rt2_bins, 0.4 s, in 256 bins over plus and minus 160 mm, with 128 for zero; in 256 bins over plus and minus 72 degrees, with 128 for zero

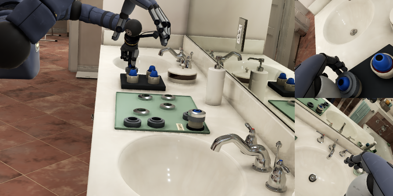R 391 -420 335, 0 0 -100, 98 -20 0, 96, tips 15 -12 123, 21 106 124, 4 106 125, -13 107 122, -28 104 102. L 523 408 64, 1 0 -100, -8 -100 0, 58, tips 15 -10 125, 24 -83 125, 6 -83 125, -10 -40 66, -21 -39 59. Base. Camera 202 -1426 497, 20 93 -29, 98 -19 8

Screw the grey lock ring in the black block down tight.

0 128 128 128 128 128 128 0 128 128 128 128 128 128 128 128 128 128 128 128 128 128 128 128 128 128 128 128 130 101 128 128 128 128 128 128 128 128 128 128 128 128 128 128 128 128 128 128
